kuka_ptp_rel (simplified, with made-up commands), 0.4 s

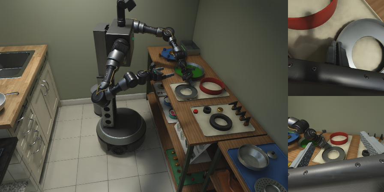R joints -29 52 50 142 -39 3 -107, 414 -366 327, 83 56 -7, 56 -82 14, 110. L joints 86 -5 -123 65 -26 -15 -55, 674 -95 37, 51 -39 -77, -61 -79 0, 4. Torso joints 756. Base. Camera 297 -1593 1061, -2 79 -62, 100 5 2

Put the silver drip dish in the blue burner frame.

R: PTP_REL {A1 0.08, A2 -0.15, A3 -0.42, A4 -0.36, A5 0.06, A6 0.12, A7 -0.49}
L: PTP_REL {A1 5.67, A2 11.21, A3 -0.81, A4 16.17, A5 -0.26, A6 -5.25, A7 2.76}
L: GRIP(0.0)
SET_torso({t1 1.4})
